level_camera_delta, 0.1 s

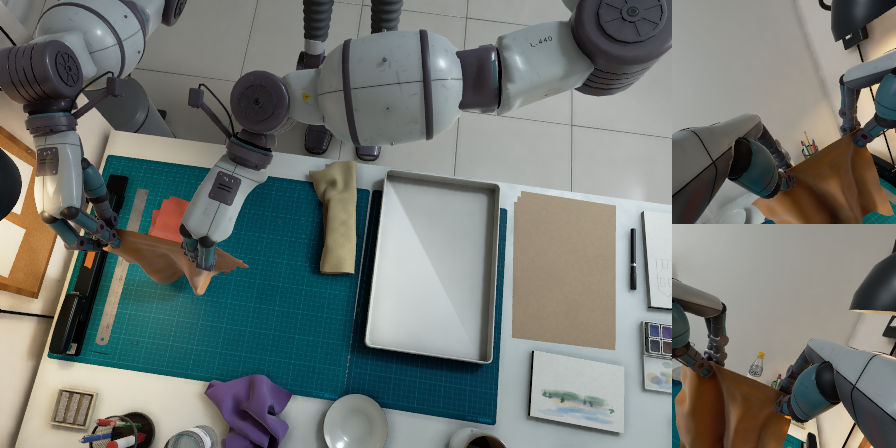R -350 751 207, 23 88 -43, -10 -41 -90, 0, tips 21 48 154, 31 63 155, 6 60 154. L -201 750 185, -30 90 -33, 23 40 89, 0, tips 24 -47 154, 30 -66 156, 5 -60 155. Base. Camera 1038, 1 96 29, 100 -1 0

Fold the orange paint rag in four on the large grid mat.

R498499500500500500500t502518494i499488495m500496498 L501500499500500500501t498489497i500511497m500502499 B500500500
